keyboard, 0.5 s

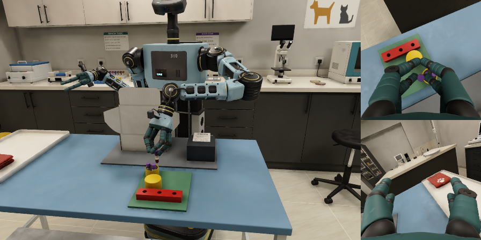R -571 214 1236, -39 7 -92, -84 38 38, 112, tips 19 -66 131, 19 66 131, -19 66 131, -19 -66 131. L -103 382 766, -29 84 -46, -84 1 54, 0, tips 19 6 131, 19 -7 131, -19 -14 131, -19 14 131. Base. Camera 514, -1 33 94, 100 2 0

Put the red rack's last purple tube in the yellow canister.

L> a7 f8 w15 q2
